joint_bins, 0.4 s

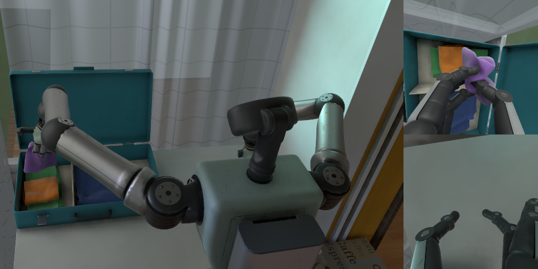R joints 105 31 -127 96 -67 1 -28, 564 -258 145, 8 -18 -98, -100 -1 -8, 43, tips 0 -31 145, 23 100 131, 0 30 147, -23 101 130. L joints 109 50 -126 59 -63 6 -76, 674 579 240, 28 22 -94, 96 2 29, 2, tips 0 8 144, 23 6 142, 0 -11 148, -23 7 141. Torso joints 785. Base. Camera -670 447 1320, 76 -28 -59, -26 -96 13

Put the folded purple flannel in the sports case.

128 128 128 128 128 128 128 89 128 128 128 128 128 128 128 128 128 128 128 128 120 126 127 120 135 130 125 0 128 128 128 128 128 128 128 128 128 128 128 128 128 128 128 128
